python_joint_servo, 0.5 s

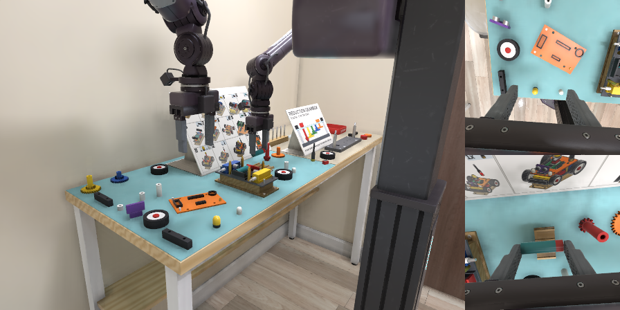R joints 84 38 -124 103 -54 -13 -27, 396 -174 68, 0 0 -100, 0 -100 0, 64. L joints 99 61 -123 135 -68 -14 -20, 301 220 181, 0 0 -100, -1 -100 0, 73. Torso joints 854. Base. Camera -202 695 364, 61 -74 -29, -77 -64 1
right.servo_j([1.465, 0.660, -2.159, 1.801, -0.940, -0.224, -0.477])
right.gripper.move(0.064)
left.servo_j([1.730, 1.058, -2.150, 2.360, -1.195, -0.253, -0.353])
left.gripper.move(0.073)
torso.move(0.854)
base.move(0.000, 0.000, 0.000)

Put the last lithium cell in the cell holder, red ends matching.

right.servo_j([1.504, 0.443, -2.042, 1.960, -1.121, -0.241, -0.095])
right.gripper.move(0.052)
left.servo_j([1.732, 1.058, -2.149, 2.360, -1.196, -0.251, -0.352])
